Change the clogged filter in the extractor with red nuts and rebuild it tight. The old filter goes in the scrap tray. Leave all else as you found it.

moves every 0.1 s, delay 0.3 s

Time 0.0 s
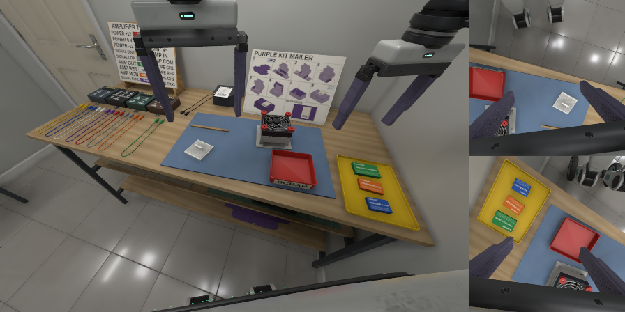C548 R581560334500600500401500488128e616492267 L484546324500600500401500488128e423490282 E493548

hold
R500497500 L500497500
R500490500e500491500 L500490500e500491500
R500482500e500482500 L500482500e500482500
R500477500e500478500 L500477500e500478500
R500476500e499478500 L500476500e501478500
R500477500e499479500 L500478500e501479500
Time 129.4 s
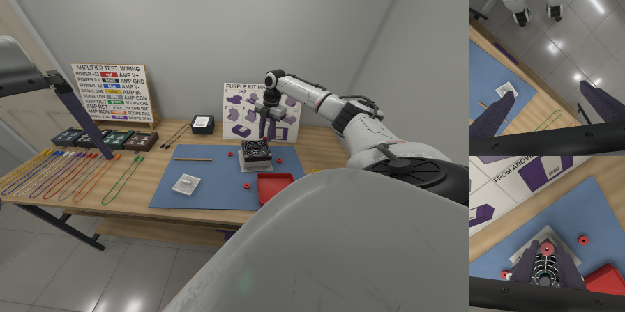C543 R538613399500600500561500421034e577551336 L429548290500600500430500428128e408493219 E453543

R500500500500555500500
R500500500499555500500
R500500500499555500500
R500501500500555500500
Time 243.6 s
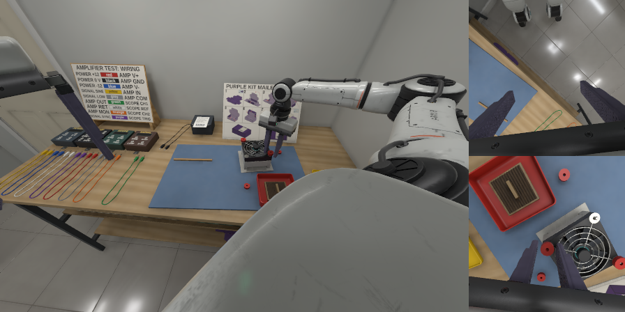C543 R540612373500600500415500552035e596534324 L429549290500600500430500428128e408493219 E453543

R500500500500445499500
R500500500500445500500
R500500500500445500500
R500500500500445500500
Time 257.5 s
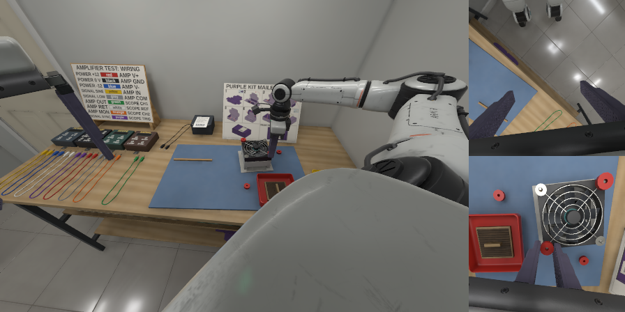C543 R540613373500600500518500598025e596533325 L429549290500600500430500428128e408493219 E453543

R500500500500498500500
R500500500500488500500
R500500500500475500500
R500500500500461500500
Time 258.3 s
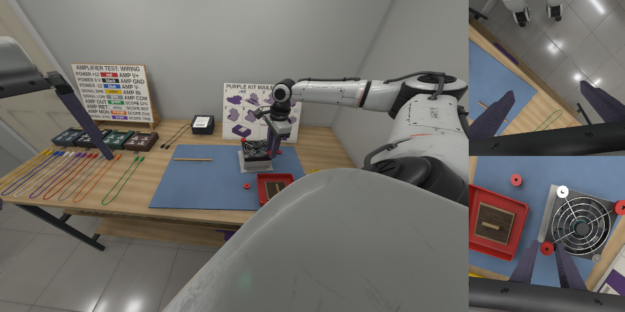C543 R540613373500600500473500596035e596533325 L429549290500600500430500428128e408493219 E453543

R500500500500445499500
R500500500500445499500
R500500500500445500500
R500500500500446500500
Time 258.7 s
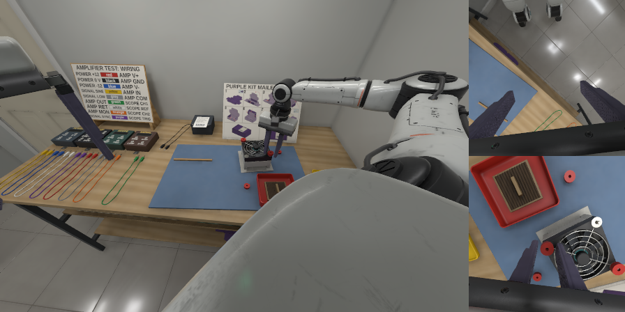C543 R540613373500600500410500544035e596533325 L429549290500600500430500428128e408493219 E453543

R500500500500446500500
R500500500500445500500
R500500500500445500500
R500500500500445499500
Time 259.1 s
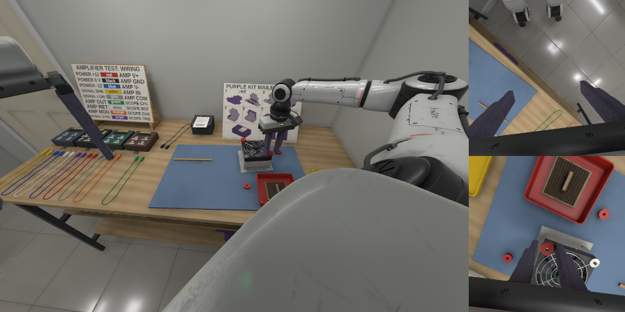C543 R540613373500600500407500464035e596533325 L429549290500600500430500428128e408493219 E453543

R500500500500445499500
R500500500500445500500
R500500500500446500500
R500500500500446500500
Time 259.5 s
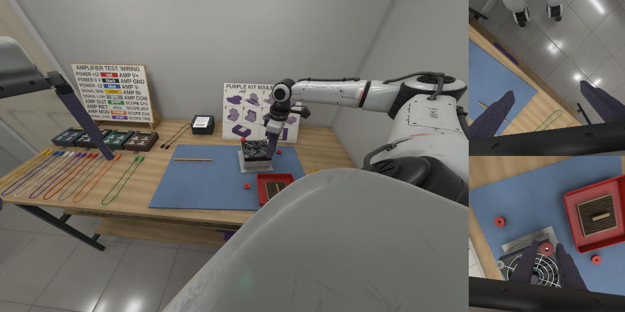C543 R540613373500600500465500406035e596533325 L429549290500600500430500428128e408493219 E453543

R499500500500445500500
R500500500500445500500
R500500500500445500500
R500500500500445500500
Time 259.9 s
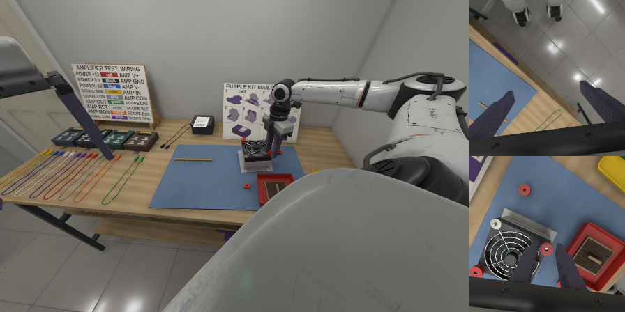C543 R540613373500600500545500411035e596533325 L429549290500600500430500428128e408493219 E453543

R500500500500445500500
R500500500500445500500
R500500500500447500500
R500500500500457500500
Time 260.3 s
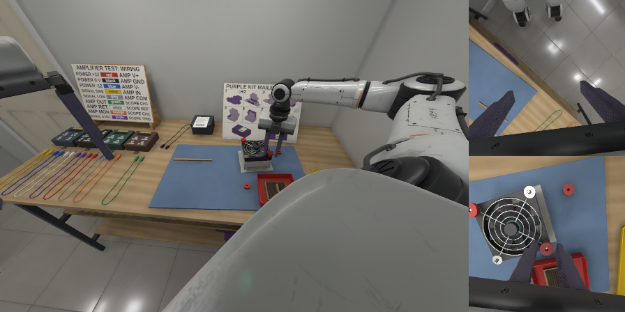C543 R540613373500600500599500484035e596533325 L429549290500600500430500428128e408493219 E453543

R500500500500468500500
R500500500500483500500
R500500500500495500500
hold
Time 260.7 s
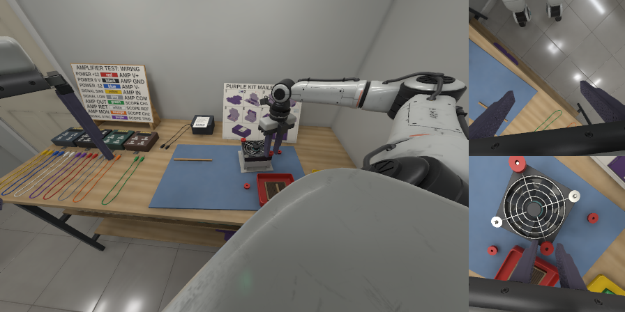C543 R540613373500600500590500544035e596533325 L429549290500600500430500428128e408493219 E453543

R500500500500500500465
hold
hold
hold
hold
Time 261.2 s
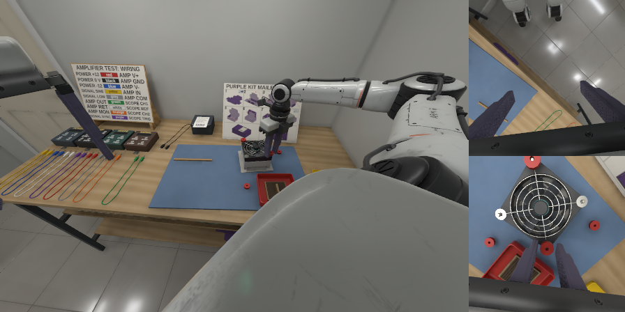C543 R540613373500600500585500552035e596533325 L429549290500600500430500428128e408493219 E453543

hold
R500500500500502500500
R500500500500512500500
R500500500500525501500
R500500500500539501500
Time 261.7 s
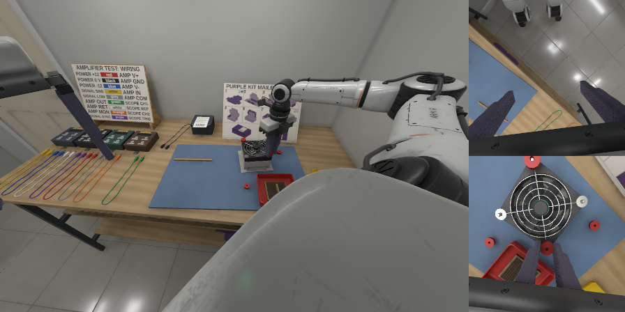C543 R540613373500600500585499552025e596533325 L429549290500600500430500428128e408493219 E453543

R500500500500550500500
R500500500500554500500
R500500500500554500500
R500500500500555501500
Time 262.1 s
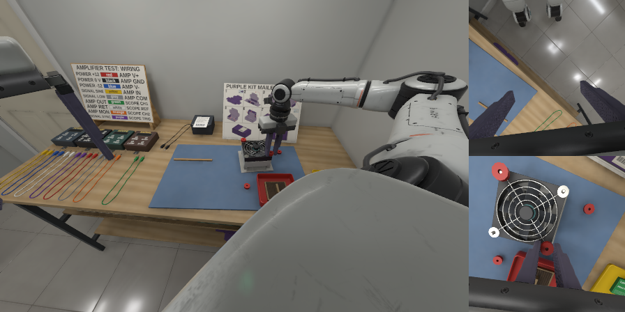C543 R540613373500600500600500509025e596533325 L429549290500600500430500428128e408493219 E453543

R500500500500555501500
R500500500500555500500
R501500500500555500500
R501500500500555500500
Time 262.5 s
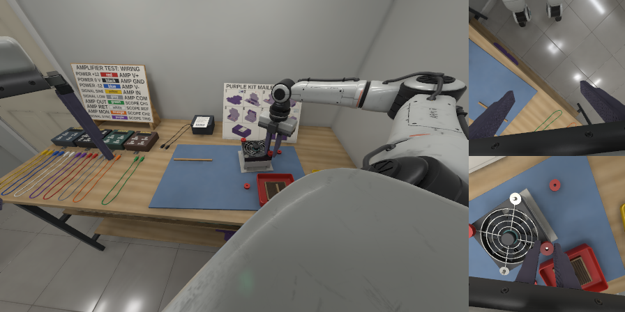C543 R539613373500600500574500432025e596533325 L429549290500600500430500428128e408493219 E453543

R501500500500555500500
R501500500500555500500e501502500
R501500500500554500500
R501500500500554500500
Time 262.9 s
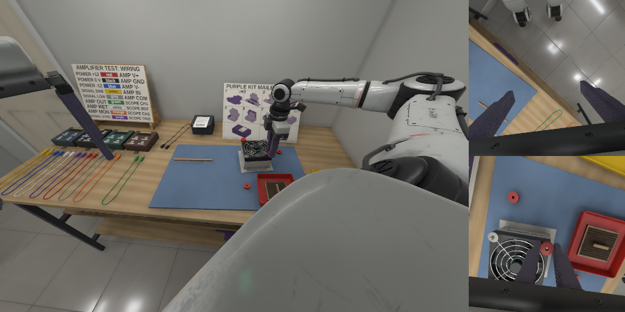C543 R539613373500600500499500400025e596533325 L429549290500600500430500428128e408493219 E453543

R501500499500555500500
R501500499500555500500
R501500499500555500500
R500500499500555500500
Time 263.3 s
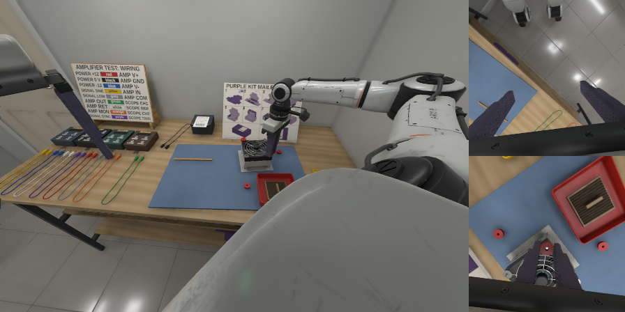C543 R539612373500600500419500441025e596533325 L429548290500600500430500428128e408493219 E453543

R500500499500555500500
R500500499500555500500
R500500499500554500500
R500500499500554500500
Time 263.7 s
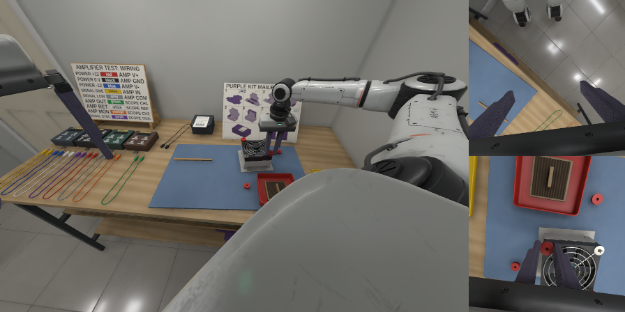C543 R540613373500600500401500511025e596533325 L429548290500600500430500428128e408493219 E453543

R500500499500555500500
R500500499500555500500
R500500499500553500500
R500500500500544500500
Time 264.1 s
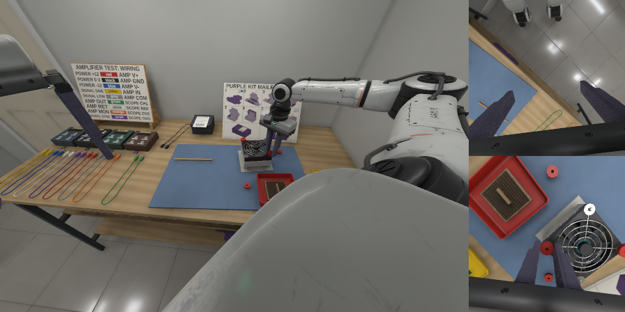C543 R540613373500600500441500581025e596533325 L429548290500600500430500428128e408493219 E453543

R500500500500532500500
R500500500500517500500
R500500500500506500500
hold
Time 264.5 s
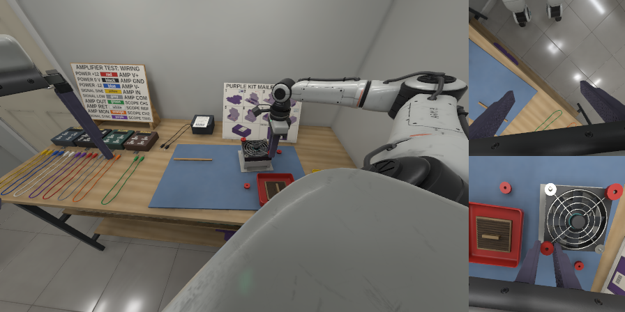C543 R540613373500600500508500600025e596533325 L429548290500600500430500428128e408493219 E453543

hold
R500500500500500500510
hold
hold
hold
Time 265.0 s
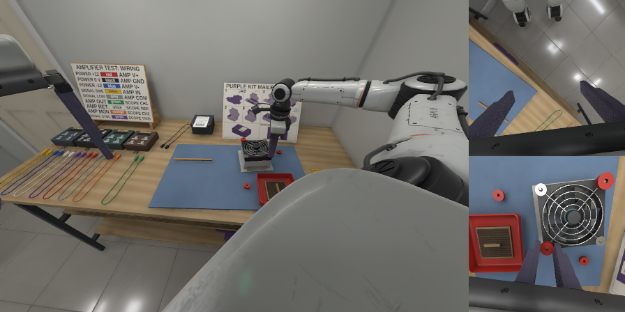C543 R540613373500600500519500598025e596533325 L429548290500600500430500428128e408493219 E453543

R499500500500498500500
R499500500500487500500
R500500500500475500500
R500499500500461500500
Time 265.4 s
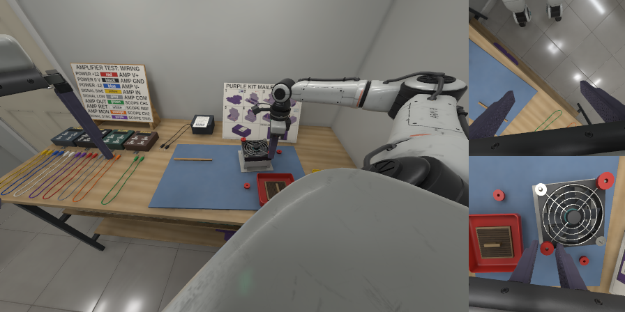C543 R540613373500600500519500598035e596533325 L429548290500600500430500428128e408493219 E453543

R500500500500451500500
R500500500500446500500
R501500500500445500500
R500500500500445500500
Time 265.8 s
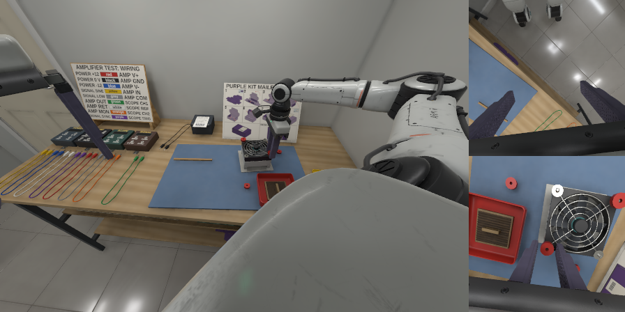C543 R539613373500600500482500598035e596533325 L429548290500600500430500428128e408493219 E453543

R500500500500445500500
R500500500500445500500
R500500500500446499500
R500500500500446499500
